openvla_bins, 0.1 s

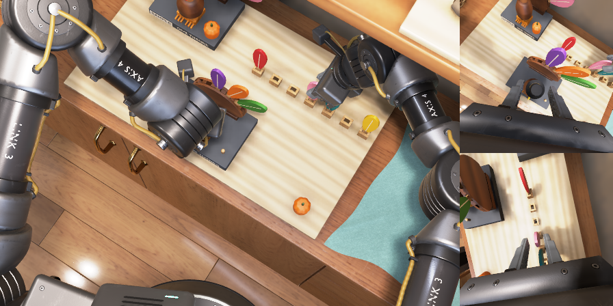R 173 -132 1257, -30 9 95, 54 -80 25, 30. L -56 -81 1182, 10 -20 97, 97 22 -5, 50. Camera 1278, 1 -28 -96

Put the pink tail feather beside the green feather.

127 128 130 127 128 128 0 130 125 121 128 130 134 115
